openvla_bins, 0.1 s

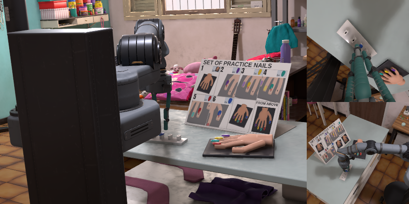R 26 95 1862, 4 99 17, 46 -17 87, 27. Base. Camera 577, -7 -97 -23

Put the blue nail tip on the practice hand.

128 132 129 128 128 128 54 128 128 128
